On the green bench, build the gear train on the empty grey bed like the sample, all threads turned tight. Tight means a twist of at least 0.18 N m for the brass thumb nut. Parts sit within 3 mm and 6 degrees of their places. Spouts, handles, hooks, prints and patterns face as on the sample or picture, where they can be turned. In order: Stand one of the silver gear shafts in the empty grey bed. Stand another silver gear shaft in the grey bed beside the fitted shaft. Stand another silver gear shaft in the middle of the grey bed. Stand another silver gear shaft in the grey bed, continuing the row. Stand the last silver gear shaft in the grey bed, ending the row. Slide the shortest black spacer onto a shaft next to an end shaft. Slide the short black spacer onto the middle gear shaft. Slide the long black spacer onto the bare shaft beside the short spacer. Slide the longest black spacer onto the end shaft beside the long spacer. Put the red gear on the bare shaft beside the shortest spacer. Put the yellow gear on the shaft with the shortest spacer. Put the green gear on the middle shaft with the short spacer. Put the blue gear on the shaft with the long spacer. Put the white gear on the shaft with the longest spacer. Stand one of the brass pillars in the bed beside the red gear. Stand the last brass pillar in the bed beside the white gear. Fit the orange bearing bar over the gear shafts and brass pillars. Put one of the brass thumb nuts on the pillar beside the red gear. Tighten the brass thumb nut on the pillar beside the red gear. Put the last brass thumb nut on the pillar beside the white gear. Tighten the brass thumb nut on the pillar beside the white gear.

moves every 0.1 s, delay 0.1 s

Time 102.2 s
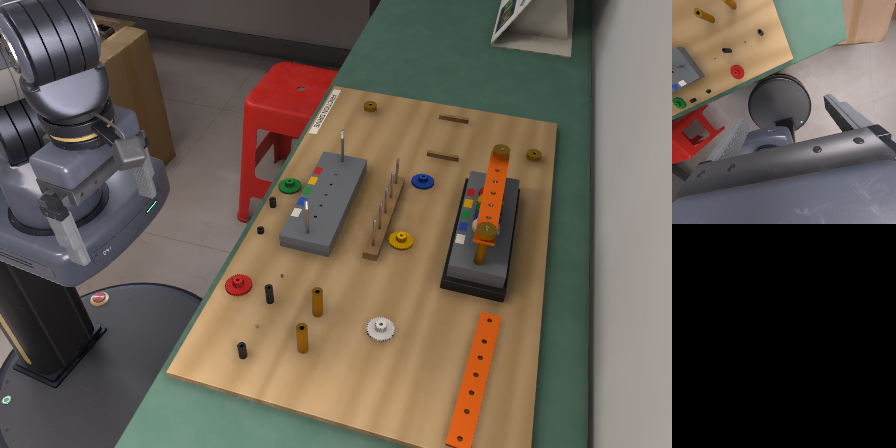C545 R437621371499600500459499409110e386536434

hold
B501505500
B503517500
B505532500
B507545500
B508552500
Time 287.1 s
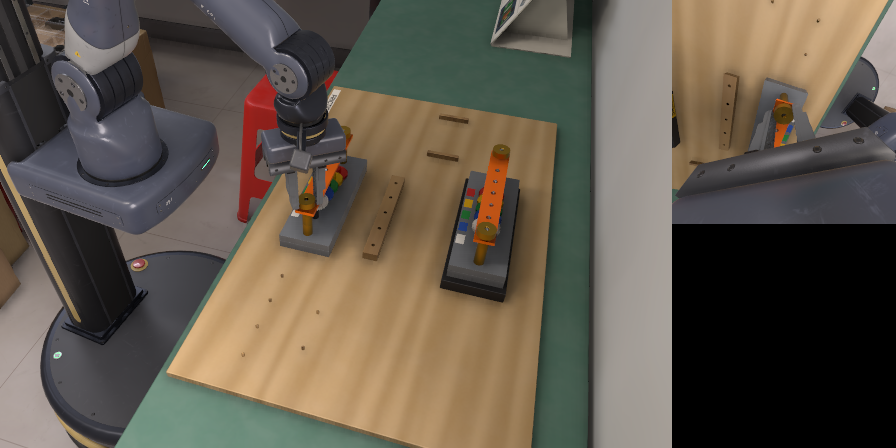C545 R490653416500600500401500490026e432542450

R500501500500556500500
R500501500501556500500
R500501500501555500500
R499501500500556500500
R499501500500555500500
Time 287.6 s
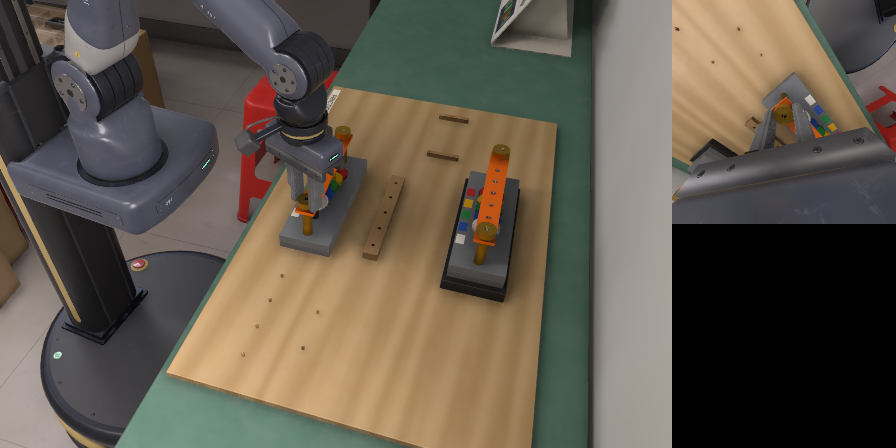C545 R490653416500600500440500580026e432542450

R499501500500555500500
R499501500500556500500
R499501500501552500500
R499501500501532500500
R499501500500512500500
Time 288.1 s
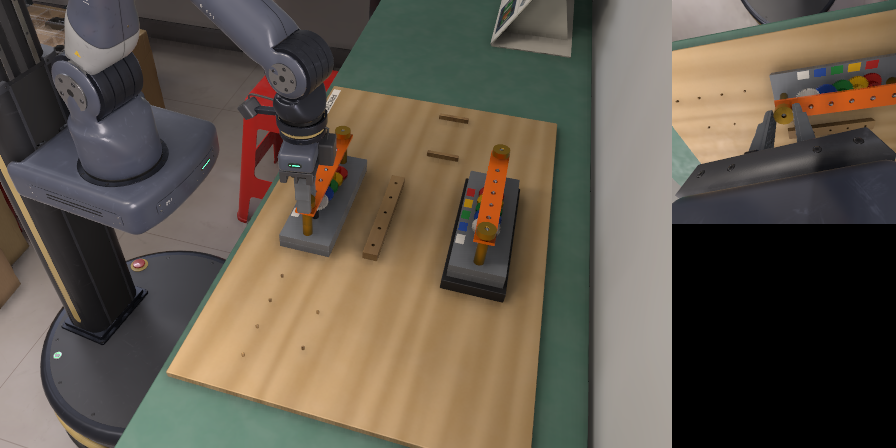C545 R490653416501600500524500597026e432542450

hold
hold
R500501500500477500510
R500500500500454500508
R500500500500446500500
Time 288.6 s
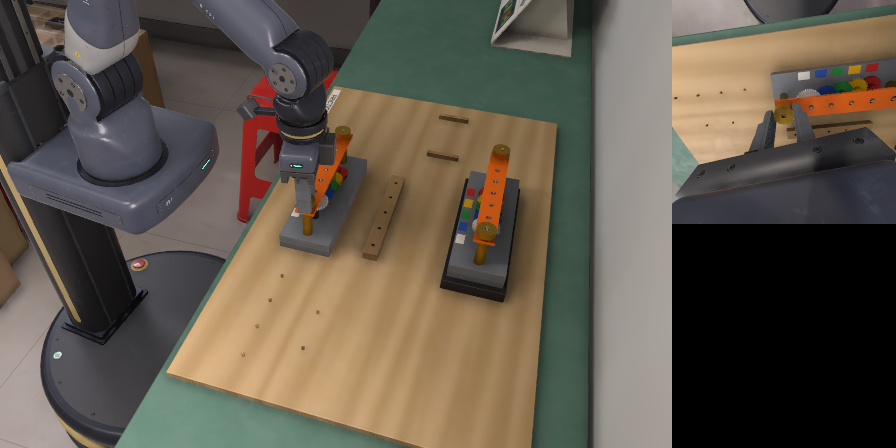C545 R490653416501600500493500600034e432542450

R499500500500445500500
R499500500500445500500
R499499500500445500500
R499499500500445500500
R499500500500444499500
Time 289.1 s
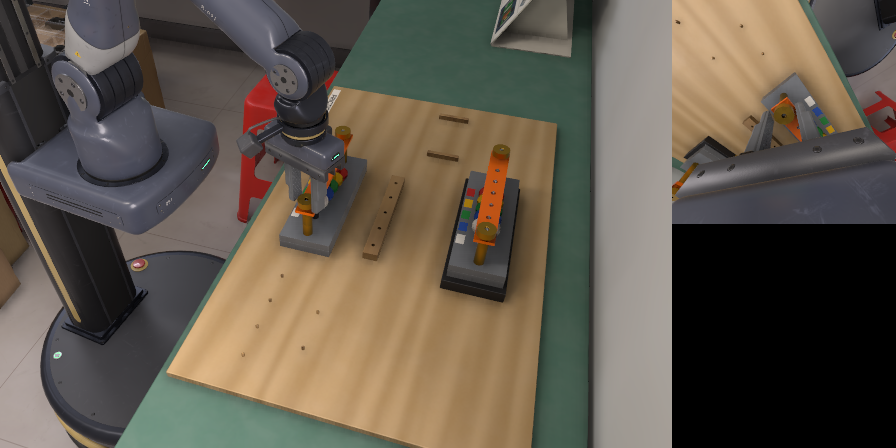C545 R490653416500600501406500535034e432542450

R500500500500444499500
R500499500499445500500
R499499500499445500500
R499500500500444500500
R499500500500444500500
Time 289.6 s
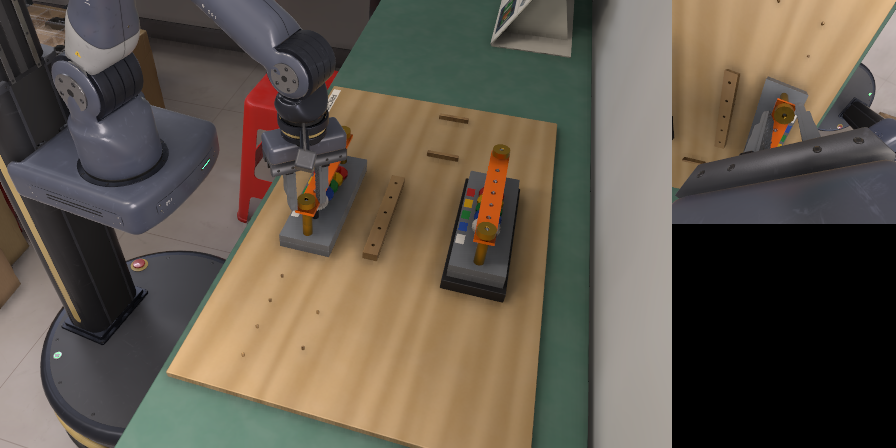C545 R490653416499600500422500437034e432542450

R500500500500446500500
R499499500500445499500
R499500500500445499500
R499500500500445500500
R500500500500444500500
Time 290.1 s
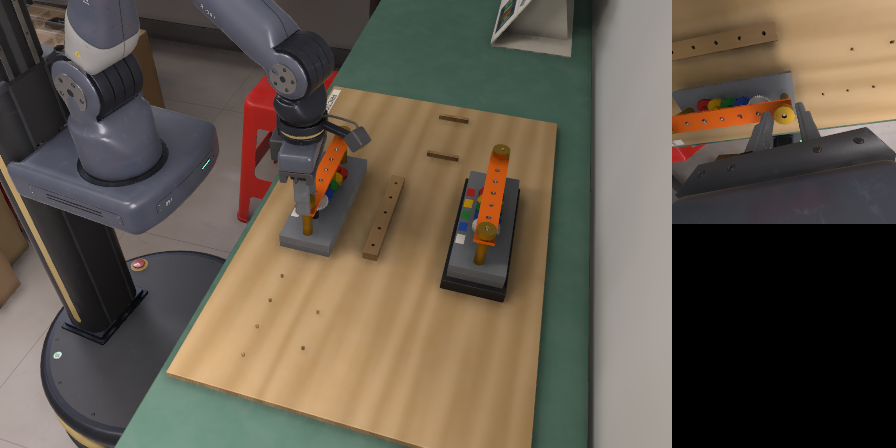C545 R490653416500600500505500400034e432542450

R500499499499445500500
R499499499499444500500
R499500500500445500500
R499500500500445500466
R500500500500445499500
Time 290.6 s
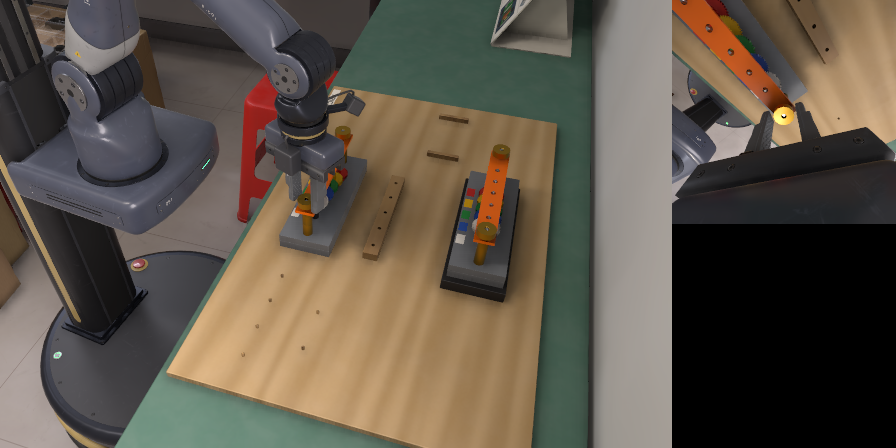C545 R490653416499600500589500454034e432542450

R500499500500453499500
R500499500500491500500
R500499500500532500500
R500499500500552500500
R500499500500556500500
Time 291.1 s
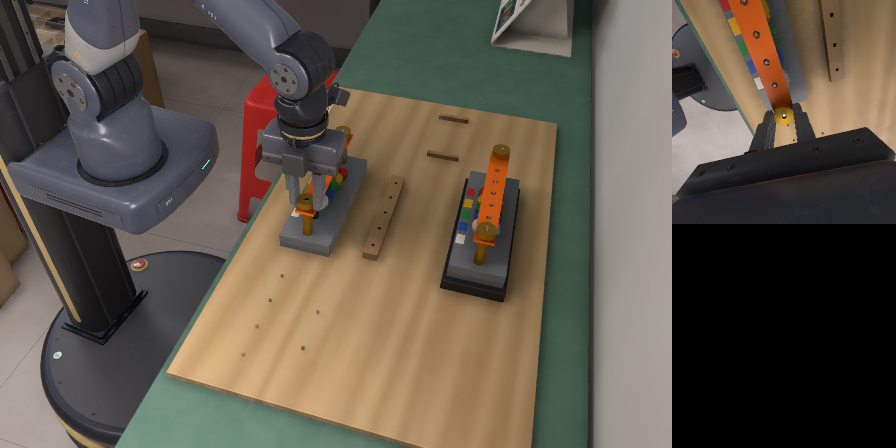C545 R490653416500600500586500449027e432542450

R499499500500555500500
R499499500500555500500
R499499500500555500500
R499499500501555500500
R499499500501555500500
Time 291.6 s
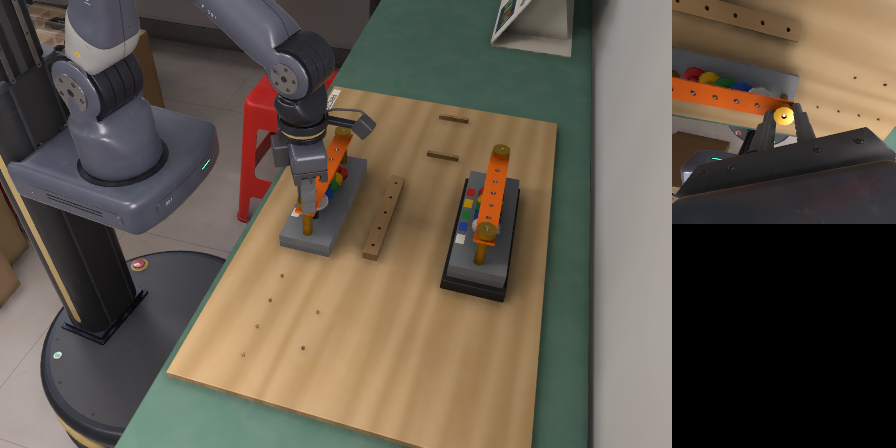C545 R490653416500600500500500400027e432542450

R499499500501556500500
R499499500501555500500
R500499500501555501500
R500499500501556500500
R500499500500556500500
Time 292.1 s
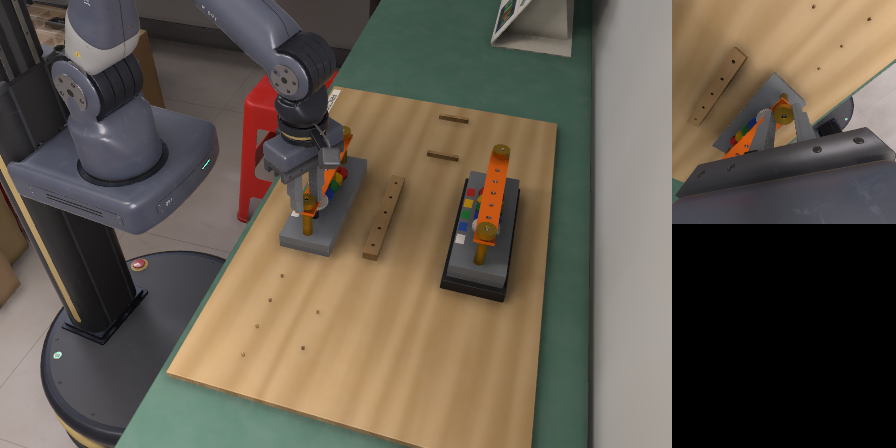C545 R490653416500600501414500449027e432542450

R500499500500556500500
R500499500500556500500
R500499500500556500500
R500499500500555500500
R500499500500556500500
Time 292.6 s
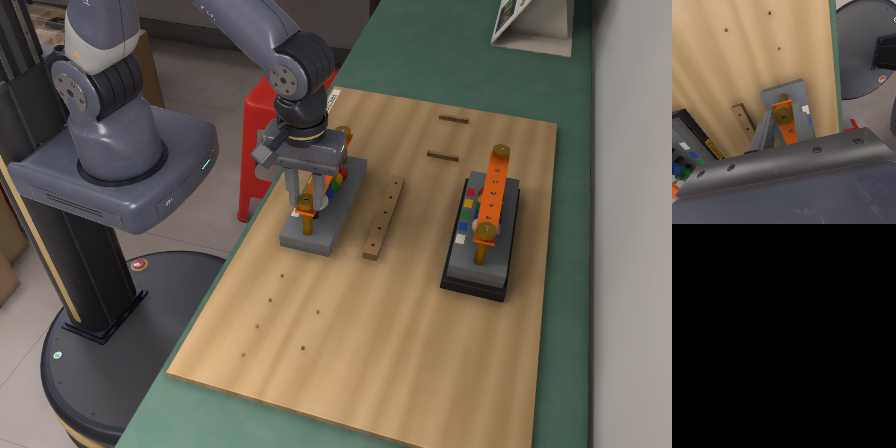C545 R490653416500600500418500557027e432542450

R500499500500555500500
R500499500501556500500
R500499500501556500500
R500499500500555500500
R500499500500552500500
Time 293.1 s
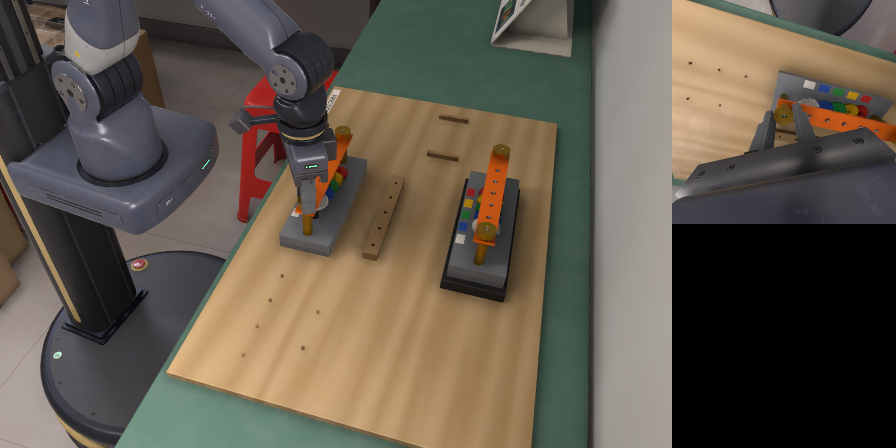C545 R490653416500600500508500600027e432542450

R500499500500531500500
R500499500500511500500
hold
hold
R500499500500477500510
